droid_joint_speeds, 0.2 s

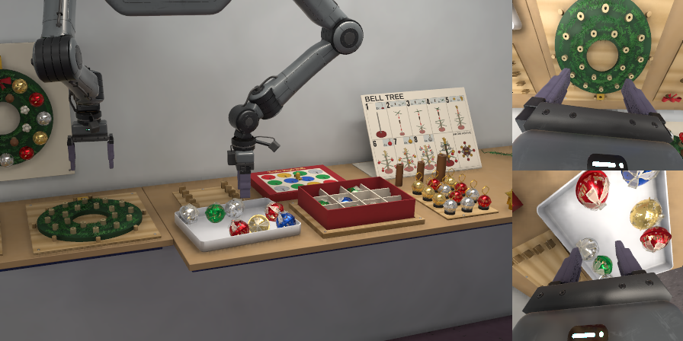R joints 14 50 -104 109 -6 -58 17, 51 -201 103, 0 0 -100, -100 6 0, 61. L joints -52 4 -10 123 17 -70 -7, 119 220 179, 0 0 -100, 0 100 0, 94. Torso joints 704. Base. Camera -1883 118 818, 93 -17 -32, -18 -98 0

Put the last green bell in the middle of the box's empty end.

[-0.12, -0.55, 0.27, -0.20, -0.38, -0.34, 0.10, 0.35, 0.01, 0.00, 0.00, 0.00, 0.00, 0.00, 0.00, 0.00, 0.000, 0.000, 0.000, 0.00]
